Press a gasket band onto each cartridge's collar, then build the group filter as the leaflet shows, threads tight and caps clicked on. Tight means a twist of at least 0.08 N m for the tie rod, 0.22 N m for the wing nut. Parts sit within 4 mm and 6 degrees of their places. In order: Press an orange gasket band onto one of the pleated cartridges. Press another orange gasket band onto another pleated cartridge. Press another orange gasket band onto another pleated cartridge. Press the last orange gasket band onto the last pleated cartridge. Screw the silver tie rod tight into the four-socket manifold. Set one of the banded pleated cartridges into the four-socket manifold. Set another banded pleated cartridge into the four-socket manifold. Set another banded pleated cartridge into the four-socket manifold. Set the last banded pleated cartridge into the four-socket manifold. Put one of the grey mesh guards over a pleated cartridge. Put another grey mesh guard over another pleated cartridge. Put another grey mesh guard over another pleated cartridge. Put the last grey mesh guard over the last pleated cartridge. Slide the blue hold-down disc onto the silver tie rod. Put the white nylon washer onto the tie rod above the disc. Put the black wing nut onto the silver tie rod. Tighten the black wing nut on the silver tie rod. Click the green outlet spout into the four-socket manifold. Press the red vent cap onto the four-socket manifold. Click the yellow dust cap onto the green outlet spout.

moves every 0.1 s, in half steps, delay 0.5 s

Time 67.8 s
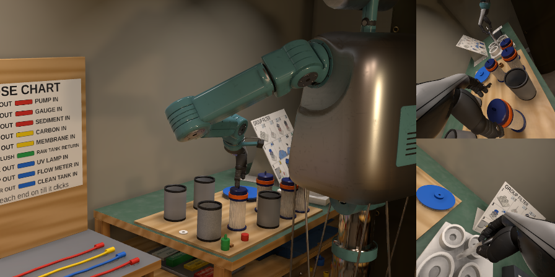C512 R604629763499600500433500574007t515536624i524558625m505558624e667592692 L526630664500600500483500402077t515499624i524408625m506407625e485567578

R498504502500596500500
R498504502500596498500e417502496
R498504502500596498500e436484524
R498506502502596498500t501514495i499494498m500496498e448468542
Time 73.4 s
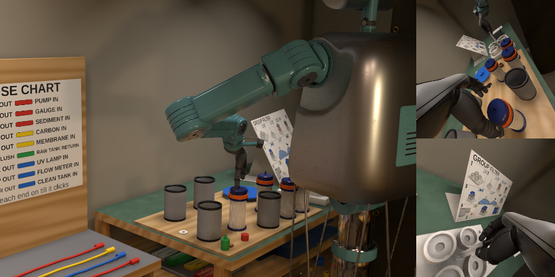C512 R604630763501600500485500599013t515532624i523560625m506559624e660594692 L525630664500600500483500402077t515499624i524408625m506407625e485567578

R500498502498396502500
R498498502498396502500t500501501m501500501
R498498500498402502500t500503501i501501501m501497501
R498500500500408500500
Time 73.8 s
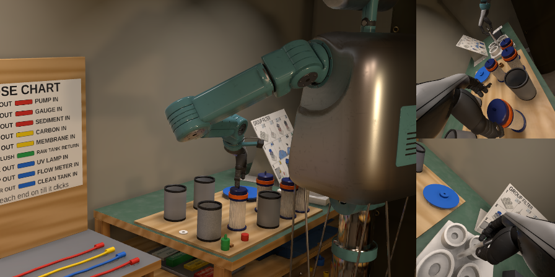C512 R604630763501600500428501569012t515532624i523560625m506559624e674585698 L525630664500600500483500402077t515499624i524408625m506407625e485567578

R500500500500448500500t500503499i500499500m500499499
R500498498500516498500t501510496i499495498m500497497
R502500498500568498500t501518493i498491497m499495496
R502498498500592500500t501512495i499495498m500497498
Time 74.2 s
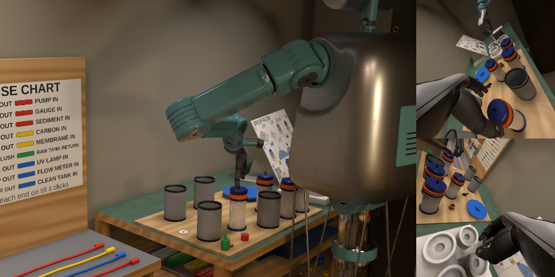C512 R604630764500600500400500493012t515533624i523561625m506559625e667576708 L525630664500600500483500401077t515499624i524408625m506407625e485567578

R500498498500602502500t502512496i499495498m500495498
R498498498500604502500t503513496i499494498m500494498
R498498498500602502500t503515494i499493497m499493497e536530459
R498498498500602502500
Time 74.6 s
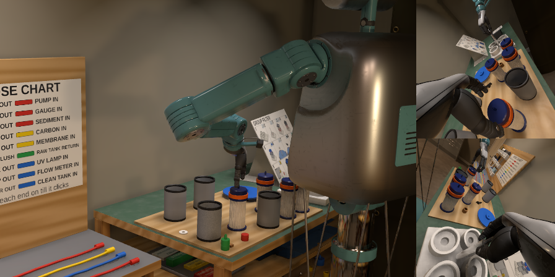C512 R604630764500600500405500470010t515534624i524560625m506557624e658572713 L525630664500600500483500402077t515499624i524408625m506407625e485567578

R496496501502604502500t503517494i499492497m500493497
R496496501502606500500
R497496503502606500500
R497496503502606500500
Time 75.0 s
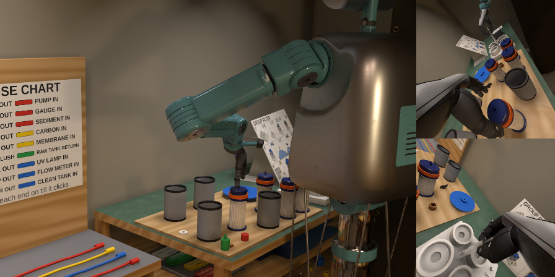C512 R604631763501600499411501545008t514536623i524559625m506557624e674579704 L525630664500600500483500402077t515499624i524408625m506407625e485567578

R497496503502606500500
R497496503502608500500
R497496505502608500500t503513496i498494499m499495498
R497496505502606500500t501505499i499498500m500498500
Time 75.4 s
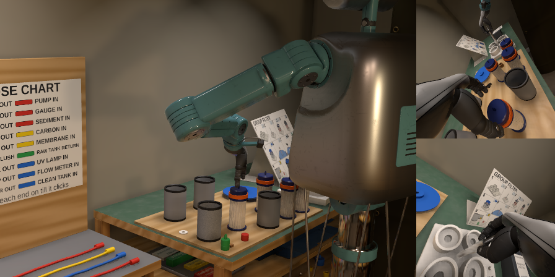C512 R604631763500600499465501594007t514536623i524559624m507557624e671587696 L525630664500600500483500401077t515499624i524408625m506407625e485567578

R499496504502592498500t501500500i500501500m500501500
R498496502502522498500t501500500i501502500m501502500
R498498502502446500500t501500499e556516494
R500498502502404500500
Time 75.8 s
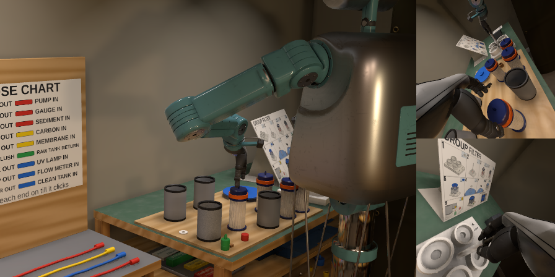C512 R604631763500600499539501592007t514536624i524559624m507557624e652594692 L525630664500600500483500401077t515499624i524408625m506407625e485567578

R502500502502396500500i500499499m500500499
R500500500500394500500
R500500500500394500500i500499500e605480512
R500498502500394500500
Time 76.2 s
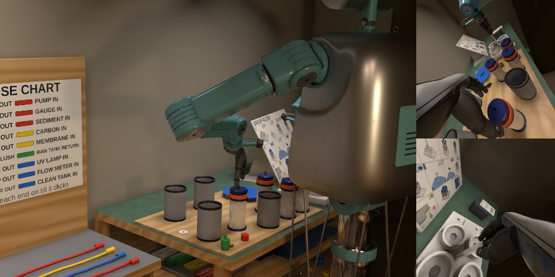C512 R604630763500600499569501572011t514533624i524560625m507559625e636591694 L525630664500600500483500402077t515499624i524408625m506407625e485567578

R500498502500394502500t499502499
R500498500498394502500t499502500
R500500500498394502500
R500500502498396502500t500502500m500500501
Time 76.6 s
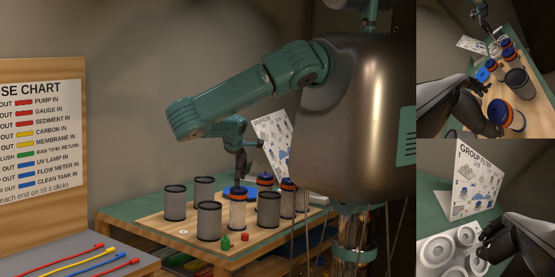C512 R604630763501600500503500600011t515533624i524559624m507559624e657594692 L525630664500600500483500402077t515499624i524408625m506407625e485567578

R501498504500400502500
R500498502500398502500
R500498502500398502500t501499501i499500501m499501501
R498500500498402502500t501504499i499499500m499498500
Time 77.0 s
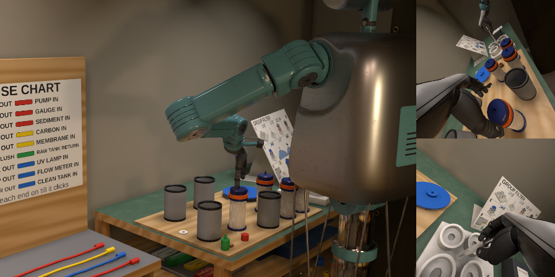C512 R604630763501600500441501580011t514533623i525559625m507559624e673585698 L525630664500600500483500402077t515499624i524408625m506407625e485567578

R498500500500408500500t502511497i498495499m499495498
R498498500500430500500t502518493i498492497m500492496
R498498500500464500500t501517494
Rt501517494i499491497m500493497
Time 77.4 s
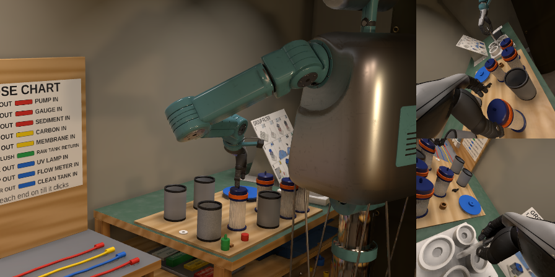C512 R604630763501600500402501520011t514534624i525560625m507559625e672577706 L525630664500600500483500401077t515499624i524408625m506407625e485567578

hold
hold
R500498500502534498500t500517494i498493497
R500498500502570498500
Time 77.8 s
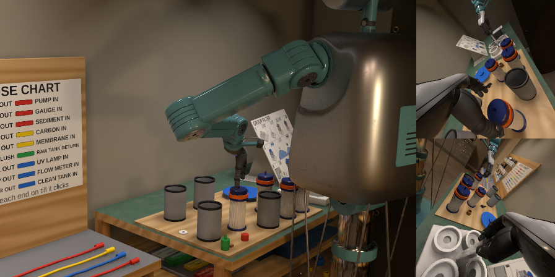C512 R604631764499600499410499456007t516536623i523559625m506557624e654569715 L525630664500600500483500401077t515499624i524408625m506407625e485567578

R500498498500590500500
R500498500500598502500
R498498498500602502500e572530454
R498498498500602502500e540540450
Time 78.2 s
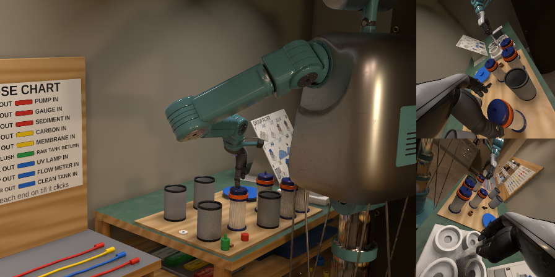C512 R604631764500600500411499454007t516535624i524558625m506557624e651568716 L525630664500600500483500402077t515499624i524408625m506407625e485567578

R498498500500602502500
R498498500500602502500
R498498500500604500500e463550461
R498498502500606500500
